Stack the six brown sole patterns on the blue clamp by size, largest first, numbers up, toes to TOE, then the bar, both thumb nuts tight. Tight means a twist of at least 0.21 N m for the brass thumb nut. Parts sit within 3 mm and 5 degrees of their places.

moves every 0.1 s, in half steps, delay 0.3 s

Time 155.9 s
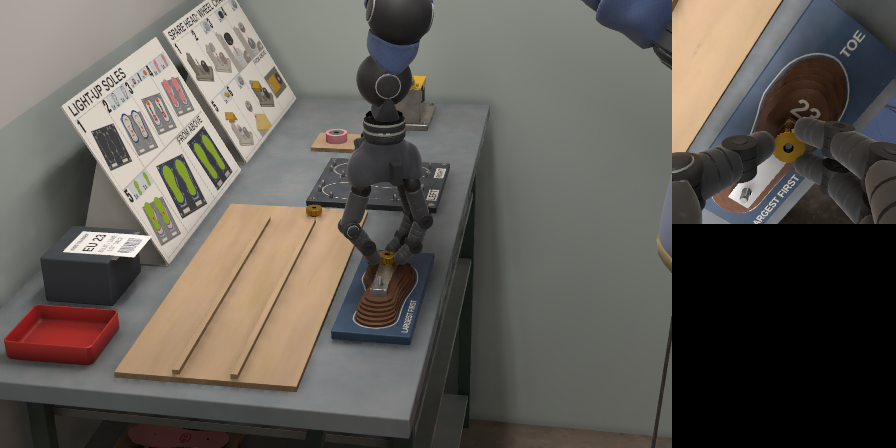C524 R515678628500600500596500528015t500481676i515517678m485519677e530549726

R503496499499600502500e500512507
R504496498499598502500
R502496497500598500500e498512511
R502496497500598500500
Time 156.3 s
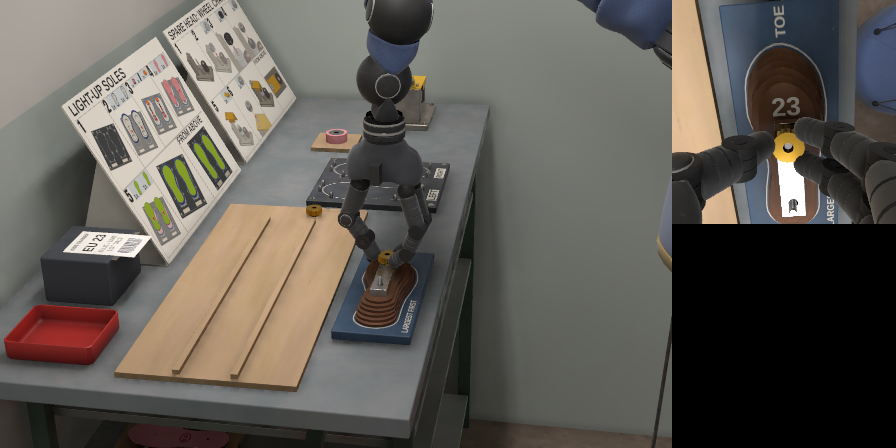C524 R515679629500600500587500450015t500481676i515517678m485519677e529551728

R502496497500598500500e499510509
R502496497499598502500
R504496498499598502500e501510510
R502496497499598502500
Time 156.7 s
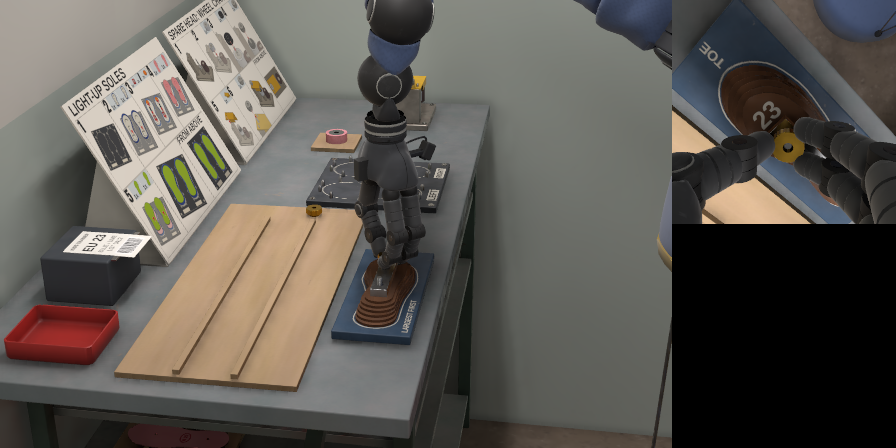C524 R515679629500600500542500409015t500481676i515517678m485519677e529553728

R502496497500598500500e499510509
R502496497500598500500
R502496497499598502500e499510509
R502496497499596502500
